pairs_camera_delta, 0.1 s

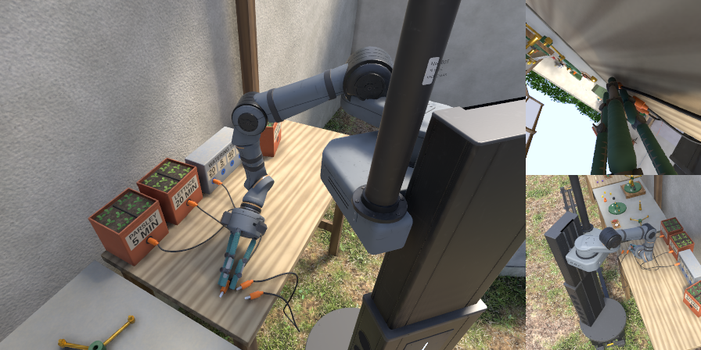R -99 292 862, -30 90 -32, 20 39 90, 25. Base. Camera 1590, -4 -77 -63

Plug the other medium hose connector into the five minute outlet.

position x=-1 y=+3 z=+2 rotation rx=+0.7 ry=+0.1 rz=+0.0 grip=-18 | base forward=+0 left=+0 turn_left=+0.0
